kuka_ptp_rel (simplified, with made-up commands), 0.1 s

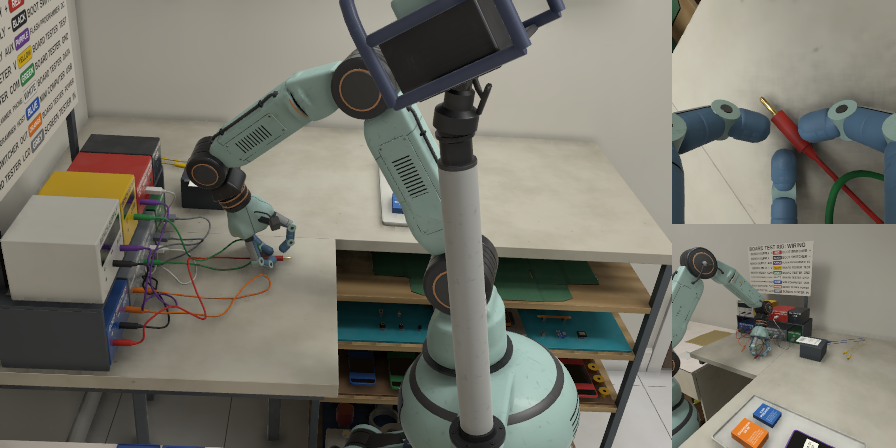R joints -1 14 106 -16 76 -24, 339 -62 861, -43 -27 -86, 72 47 -51, 21, tips 0 -19 133, 16 10 133, -16 9 132. Torso joints 114. Base. Camera -117 1117 1683, 24 -83 -51, -95 -31 6

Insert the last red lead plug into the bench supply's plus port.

PTP_REL {A1 -0.24, A2 0.56, A3 -0.53, A4 0.07, A5 0.05, A6 0.21}
